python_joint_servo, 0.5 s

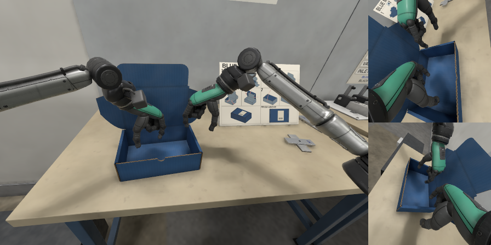R joints 92 43 -53 89 96 -83 -27, 587 -135 129, -1 0 -100, 35 94 0, 42, tips 15 8 124, 15 85 125, 6 44 74, -10 40 66, -22 39 59. L joints 112 33 -85 92 91 -68 6, 578 18 93, -7 10 -99, -59 80 12, 42, tips 15 -8 125, 15 -85 125, 6 -43 74, -10 -40 66, -21 -39 60. Torso joints 125. Base. Camera 224 -16 377, 83 -16 -53, -16 -99 5
right.servo_j([1.612, 0.759, -0.932, 1.554, 1.673, -1.456, -0.463])
right.gripper.move(0.042)
right.move_thumb(0.015, 0.008, 0.124)
right.move_index(0.015, 0.085, 0.125)
right.move_middle(0.006, 0.044, 0.074)
right.move_ring(-0.010, 0.040, 0.066)
right.move_little(-0.022, 0.039, 0.059)
left.servo_j([1.954, 0.578, -1.480, 1.606, 1.596, -1.185, 0.108])
left.gripper.move(0.042)
left.move_thumb(0.015, -0.008, 0.125)
left.move_index(0.015, -0.085, 0.125)
left.move_middle(0.006, -0.043, 0.074)
left.move_ring(-0.010, -0.040, 0.066)
left.move_little(-0.021, -0.039, 0.060)
torso.move(0.125)
base.move(0.000, 0.000, 0.000)

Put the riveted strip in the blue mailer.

right.servo_j([1.660, 0.860, -0.938, 1.686, 1.620, -1.429, -0.134])
right.move_middle(0.006, 0.044, 0.075)
right.move_little(-0.021, 0.039, 0.059)
left.servo_j([2.060, 0.873, -1.406, 1.862, 1.582, -1.211, 0.407])
left.move_index(0.015, -0.086, 0.125)
left.move_middle(0.006, -0.044, 0.074)
left.move_ring(-0.010, -0.040, 0.065)
left.move_little(-0.021, -0.039, 0.059)
